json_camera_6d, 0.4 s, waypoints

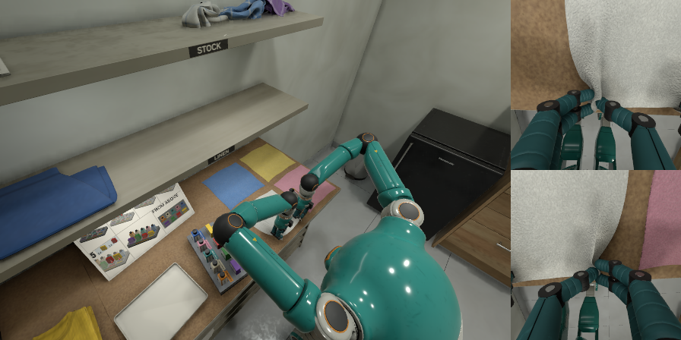R 210 218 1093, -4 71 70, 71 -47 52, 0, tips 0 -5 142, 12 7 145, -12 6 144. L 113 282 1020, -4 71 70, 71 -47 53, 0, tips 0 8 143, 12 -10 145, -12 -9 144. Base. Camera 949, 5 -71 -70
{"right": {"position": [0.210, 0.218, 1.093], "rotation": [-0.703, -0.520, 0.485, 0.710, -0.472, 0.523], "gripper": 0.000, "thumb": [0.000, -0.005, 0.142], "index": [0.012, 0.007, 0.145], "middle": [-0.012, 0.006, 0.144]}, "left": {"position": [0.113, 0.282, 1.020], "rotation": [-0.705, -0.519, 0.484, 0.708, -0.471, 0.526], "gripper": 0.000, "thumb": [0.000, 0.008, 0.143], "index": [0.012, -0.010, 0.145], "middle": [-0.012, -0.009, 0.144]}, "base": [0.000, 0.000, 0.000]}

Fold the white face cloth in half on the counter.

{"right": {"position": [0.207, 0.188, 1.070], "rotation": [-0.704, -0.516, 0.489, 0.709, -0.467, 0.528], "gripper": 0.000, "thumb": [0.000, 0.012, 0.132], "index": [0.012, -0.009, 0.137], "middle": [-0.012, -0.008, 0.138]}, "left": {"position": [0.111, 0.253, 0.996], "rotation": [-0.705, -0.517, 0.486, 0.708, -0.473, 0.524], "gripper": 0.000, "thumb": [0.000, -0.006, 0.136], "index": [0.012, 0.002, 0.139], "middle": [-0.012, 0.002, 0.139]}, "base": [0.000, 0.000, 0.000]}
